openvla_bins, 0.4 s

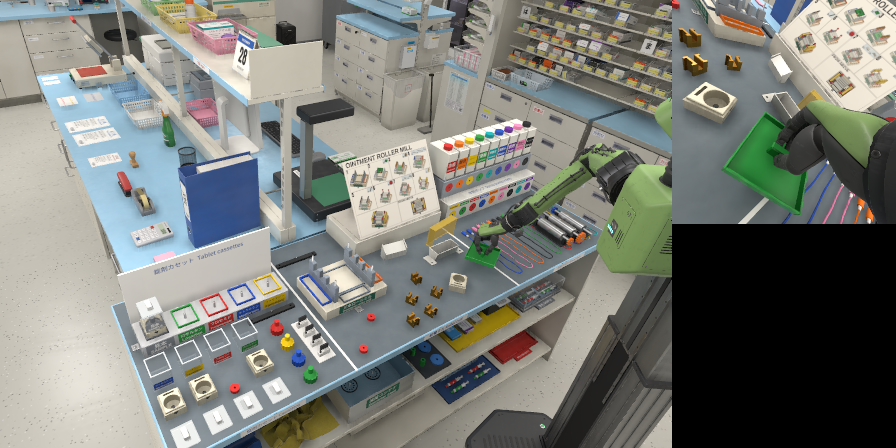R 559 102 1845, -3 82 58, -90 -27 34, 7, tips 15 34 124, 24 56 125, 6 55 125, -10 42 56. Base. Camera 1209, 5 -81 -58

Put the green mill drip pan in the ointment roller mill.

129 116 120 128 128 128 0 128 128 128 128 128 128 128 128 128 128 128 128 128 128 128
